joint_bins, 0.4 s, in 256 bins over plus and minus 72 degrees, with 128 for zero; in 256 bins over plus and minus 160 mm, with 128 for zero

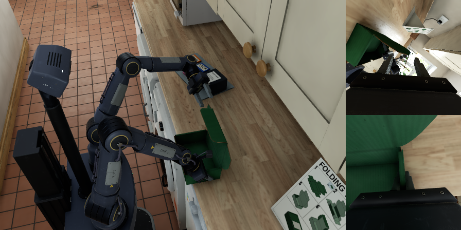R joints -57 34 -46 116 -21 13 36, 504 -112 25, 55 -1 -83, -2 -100 0, 9. L joints 4 34 -16 69 62 91 11, 567 170 211, 12 -95 -27, 54 -17 83, 58. Torso joints 472. Base. Camera 233 -860 1164, 12 71 -69, 98 -21 -5

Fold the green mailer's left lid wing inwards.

128 128 128 128 128 128 128 3 112 131 111 111 101 120 181 134 128 128 128 128
